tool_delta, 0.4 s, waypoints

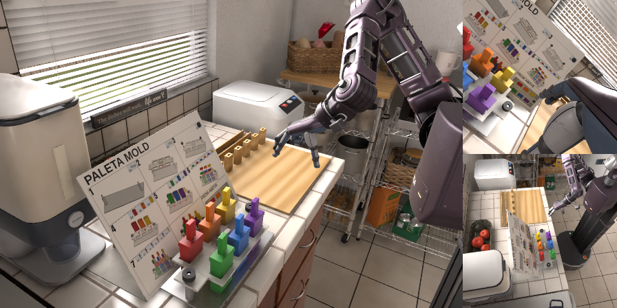R 166 400 720, -2 100 0, -87 -2 49, 81, tips 12 -10 103, 20 89 104, 5 90 105, -9 34 55, -18 33 50. Base. Camera 643, 2 48 88, 100 -3 0

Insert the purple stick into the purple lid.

done
